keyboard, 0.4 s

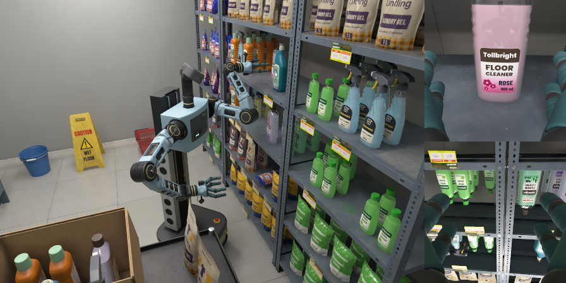R 11 960 1313, 98 0 22, -22 0 98, 89, tips 18 -53 131, 19 52 131, -19 53 131, -19 -53 131. L 291 439 1835, 95 0 31, 31 0 -95, 112, tips 19 66 131, 19 -66 131, -19 -66 131, -19 66 131. Camera 1772, -2 46 89, 100 4 0

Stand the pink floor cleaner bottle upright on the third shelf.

L> d55 w15 e1
